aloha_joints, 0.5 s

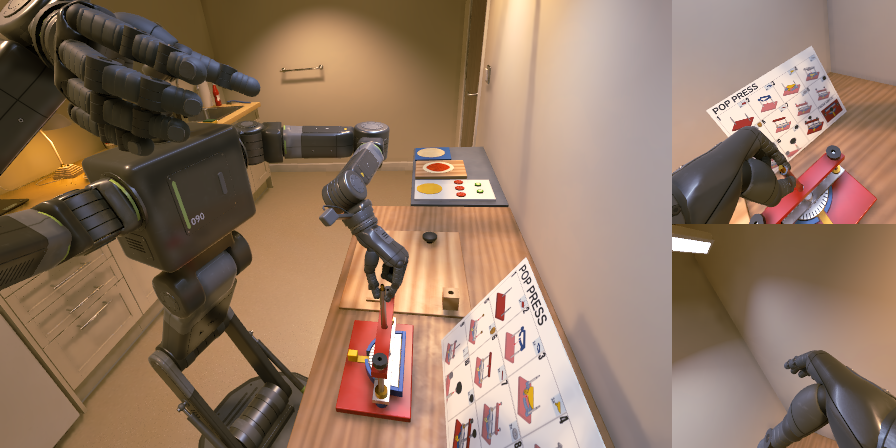R joints 115 55 -63 112 -132 95 -58, 492 -273 685, 85 35 -39, 45 -88 18, 96, tips 15 -12 123, 21 106 124, 4 106 125, -13 107 122, -28 104 102. L joints 83 35 -89 115 48 -72 93, 469 39 226, 0 -26 -96, -100 -4 1, 1, tips 15 -34 124, 16 -56 125, 7 -45 62, -10 -43 56, -22 -42 51. Torso joints 389. Base. Camera 693 -460 716, -47 73 -50, 87 49 -10
[1.450, 0.613, -1.557, 2.002, 0.830, -1.265, 1.623, 0.01, 0.015, -0.034, 0.124, 0.016, -0.056, 0.125, 0.007, -0.045, 0.062, -0.010, -0.043, 0.056, -0.022, -0.042, 0.051, 2.015, 0.953, -1.100, 1.959, -2.298, 1.664, -1.007, 1.00, 0.015, -0.012, 0.123, 0.021, 0.106, 0.124, 0.004, 0.106, 0.125, -0.013, 0.107, 0.122, -0.028, 0.104, 0.102, 0.389, 0.000, 0.000, 0.000]

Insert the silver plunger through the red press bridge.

[1.360, 0.603, -1.626, 1.954, 0.716, -1.180, 1.659, 0.00, 0.017, -0.048, 0.120, 0.019, -0.042, 0.120, 0.007, -0.045, 0.062, -0.010, -0.043, 0.055, -0.022, -0.042, 0.051, 2.021, 0.949, -1.099, 1.951, -2.295, 1.666, -1.013, 1.00, 0.015, -0.012, 0.123, 0.021, 0.106, 0.124, 0.004, 0.106, 0.125, -0.013, 0.107, 0.122, -0.028, 0.104, 0.102, 0.386, 0.000, 0.000, 0.000]
